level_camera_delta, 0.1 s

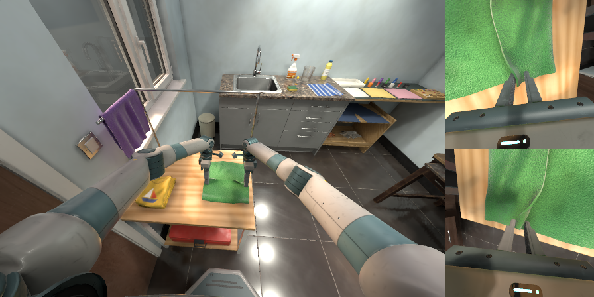R 141 793 487, -3 94 -33, 7 33 94, 23. L -96 795 505, -3 95 -33, -7 -33 -94, 23. Base. Head 4 45. Camera 1629, 0 71 70, 100 0 0

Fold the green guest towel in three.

R502498513508501499503 L501497513508500499503 E500500
